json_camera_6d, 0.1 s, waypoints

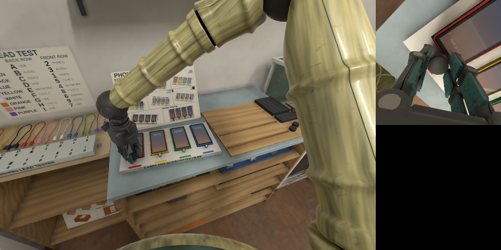R -222 115 598, 0 76 65, 59 -53 61, 30. Base. Camera 1391, 0 -76 -65
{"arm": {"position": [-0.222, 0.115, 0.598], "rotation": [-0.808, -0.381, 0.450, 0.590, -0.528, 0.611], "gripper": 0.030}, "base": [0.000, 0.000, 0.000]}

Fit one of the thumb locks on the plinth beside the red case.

{"arm": {"position": [-0.221, 0.120, 0.602], "rotation": [-0.807, -0.383, 0.450, 0.590, -0.528, 0.611], "gripper": 0.026}, "base": [0.000, 0.000, -0.001]}
